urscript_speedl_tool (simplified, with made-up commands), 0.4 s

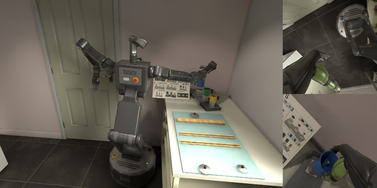R 647 593 1645, -3 100 0, -17 0 98, 70, tips 15 4 125, 24 89 126, 7 89 125, -10 43 56, -22 41 51. L -428 623 1513, 12 30 -95, 19 -94 -27, 96, tips 15 12 123, 21 -106 124, 4 -106 125, -13 -107 122, -28 -104 102. Base. Camera 785, 1 42 91, 100 -2 0

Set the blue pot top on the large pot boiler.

right: speedl(in_tool([-0.001, 0.001, 0.045, 0.00, 0.01, -0.01]), a=5)
right: rq_move(110)
right: set_thumb([0.001, -0.003, 0.002])
right: set_index([0.000, 0.000, 0.000])
right: set_middle([-0.001, 0.003, 0.000])
right: set_ring([0.000, 0.000, 0.000])
right: set_little([0.000, 0.000, 0.000])
left: speedl(in_tool([0.000, 0.000, 0.000, 0.00, 0.00, 0.00]), a=5)
left: rq_move(0)
left: set_thumb([0.000, 0.000, 0.000])
left: set_index([0.000, 0.000, 0.000])
left: set_middle([0.000, 0.000, 0.000])
left: set_ring([0.000, 0.000, 0.000])
left: set_little([0.000, 0.000, 0.000])
set_base([0.000, 0.000, 0.000])
